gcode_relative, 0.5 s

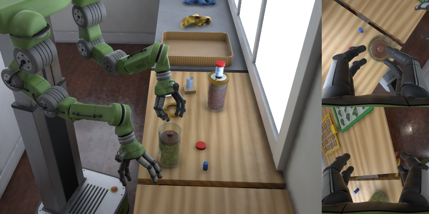R 526 -318 121, 42 -27 -87, -90 -2 -43, 116, tips 18 -66 147, 18 66 147, -18 66 147, -18 -66 147. L 553 -51 223, 33 -31 -89, -65 -76 2, 44, tips 18 30 147, 18 -30 147, -18 -30 147, -18 30 147. Base. Camera 880 -1112 1111, -26 75 -61, 94 33 0

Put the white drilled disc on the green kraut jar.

T1 G91 G1 X-0.2 Y0.5 Z0.3
T2 G91 G1 X-35.4 Y110.0 Z-15.5 A0.1 B4.5 C10.6 S43.8
